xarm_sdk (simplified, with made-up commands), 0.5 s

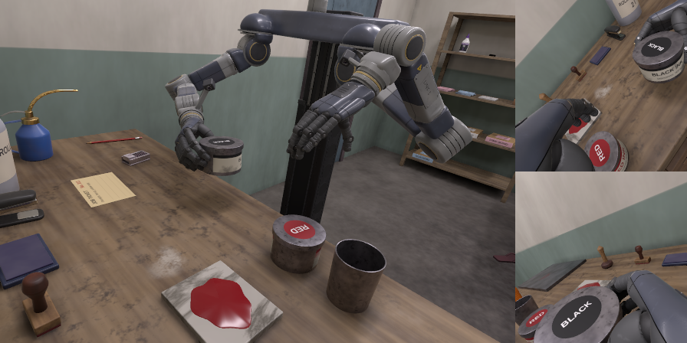R 530 135 999, -12 89 -43, 96 22 19, 86, tips 14 -19 120, 21 83 126, 4 81 126, -13 75 122, -28 76 109. L 437 350 1073, 0 -1 -100, -93 36 0, 96, tips 15 19 119, 21 -113 120, 4 -114 121, -13 -114 117, -28 -112 97. Camera 966 651 1280, -69 -60 -41, -69 71 11
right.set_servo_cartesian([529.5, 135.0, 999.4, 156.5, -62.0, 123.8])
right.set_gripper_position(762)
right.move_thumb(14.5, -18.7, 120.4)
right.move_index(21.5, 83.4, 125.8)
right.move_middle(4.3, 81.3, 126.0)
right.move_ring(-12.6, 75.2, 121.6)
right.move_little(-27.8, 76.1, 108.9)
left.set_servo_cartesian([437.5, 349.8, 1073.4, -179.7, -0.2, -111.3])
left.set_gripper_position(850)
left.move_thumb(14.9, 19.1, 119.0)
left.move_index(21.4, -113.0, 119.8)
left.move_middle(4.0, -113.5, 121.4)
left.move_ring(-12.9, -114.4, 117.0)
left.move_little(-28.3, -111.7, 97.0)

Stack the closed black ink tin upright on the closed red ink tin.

right.set_servo_cartesian([538.2, 238.1, 999.5, 156.6, -62.1, 123.3])
right.set_gripper_position(628)
right.move_thumb(13.9, 8.8, 124.4)
right.move_index(20.6, 51.8, 118.8)
right.move_middle(4.3, 64.6, 122.2)
right.move_ring(-11.6, 70.2, 121.5)
right.move_little(-27.1, 76.4, 109.0)
left.set_servo_cartesian([420.6, 464.6, 1089.6, -180.2, 0.0, -100.5])
left.move_thumb(14.9, 19.2, 119.0)
left.move_index(21.3, -112.6, 120.5)
left.move_middle(4.1, -113.9, 121.5)
left.move_ring(-12.8, -114.6, 117.0)
left.move_little(-28.5, -111.6, 97.1)
